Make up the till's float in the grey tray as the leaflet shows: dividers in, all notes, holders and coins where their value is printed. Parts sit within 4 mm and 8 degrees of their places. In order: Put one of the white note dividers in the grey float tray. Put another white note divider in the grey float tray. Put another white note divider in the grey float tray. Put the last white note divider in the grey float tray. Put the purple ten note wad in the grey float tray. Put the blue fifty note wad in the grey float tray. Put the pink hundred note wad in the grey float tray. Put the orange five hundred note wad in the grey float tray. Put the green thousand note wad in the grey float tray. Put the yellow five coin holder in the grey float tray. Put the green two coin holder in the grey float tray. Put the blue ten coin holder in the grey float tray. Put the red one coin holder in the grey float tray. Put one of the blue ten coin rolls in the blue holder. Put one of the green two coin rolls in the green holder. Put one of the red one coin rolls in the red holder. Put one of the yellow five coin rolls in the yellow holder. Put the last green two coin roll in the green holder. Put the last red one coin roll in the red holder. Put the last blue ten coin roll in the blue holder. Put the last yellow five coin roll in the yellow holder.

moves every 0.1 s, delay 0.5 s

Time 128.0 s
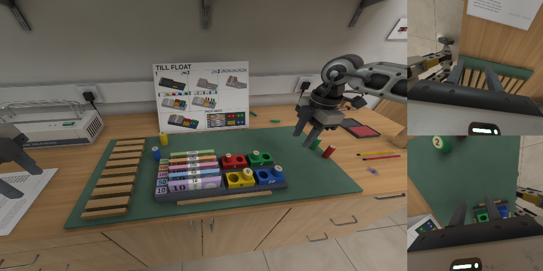C540 R580579342500600500512500401041e617525280 L399573297500600500487500599048e370521230

R509511506
hold
R500500500
R500500500
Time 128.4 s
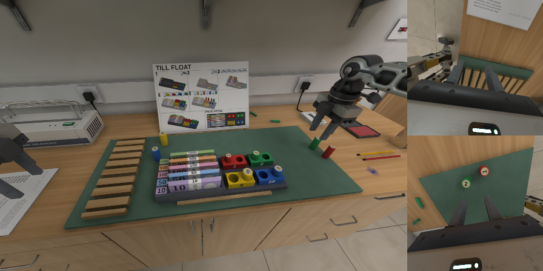C540 R601581352500600500512500401041e615525282 L399573297500600500487500599048e370521230

R500501500
R500508501
R500516501
R501519500
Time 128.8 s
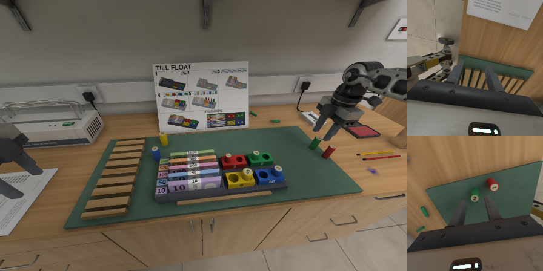C540 R607585356500600500512500401041e614526284 L399573297500600500487500599048e370521230

R501516500
R500509500
R499503500
hold
